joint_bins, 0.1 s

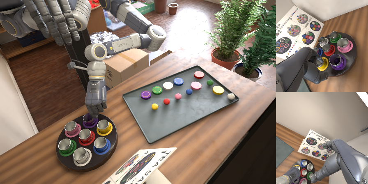R joints -41 102 29 68 -59 -116 -14, 532 -70 469, 0 0 -100, 100 0 0, 96, tips 15 -12 123, 21 106 124, 4 106 125, -13 107 122, -28 104 102. L joints 14 64 -81 96 37 -71 45, 477 -77 89, 3 -2 -100, -82 57 -4, 21, tips 15 -21 124, 15 -72 125, 6 -44 70, -10 -41 62, -22 -40 54. Torso joints 565. Base. Camera 934 -98 624, -62 29 -73, 49 87 -8

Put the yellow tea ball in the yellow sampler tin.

128 128 128 128 128 128 128 255 128 128 128 128 128 128 128 128 128 128 128 128 128 128 128 141 127 128 133 129 127 125 64 128 128 128 128 128 128 128 128 128 128 128 128 128 128 128 128 128 128 128
